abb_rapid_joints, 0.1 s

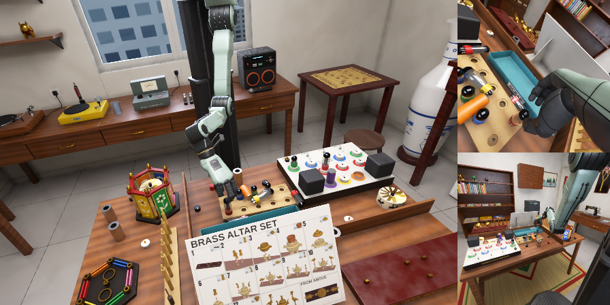R joints 49 21 83 27 -79 -48, 540 -374 139, 0 0 -100, 100 0 0, 41, tips 20 26 148, 31 86 150, 8 86 149, -13 48 80. Torso joints 718. Base. Camera 1174 -711 818, -71 42 -56, 56 82 -10
MoveAbsJ [48.8,21.2,82.9,27.1,-79.0,-47.8], vmax, fine, tool0;
g_MoveTo 40.6;
Set_thumb [19.8,26.2,148.1];
Set_index [30.7,85.6,149.8];
Set_middle [7.8,86.3,149.4];
Set_ring [-13.4,48.2,79.6];
Set_torso [717.9];
Set_base [0.0,0.0,0.0];

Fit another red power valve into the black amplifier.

MoveAbsJ [48.8,21.1,80.8,27.4,-77.2,-48.8], vmax, fine, tool0;
g_MoveTo 29.2;
Set_thumb [20.8,39.2,146.1];
Set_index [29.7,79.6,148.8];
Set_middle [7.8,80.3,148.4];
Set_ring [-13.4,48.2,77.6];
Set_base [0.1,0.0,0.0];
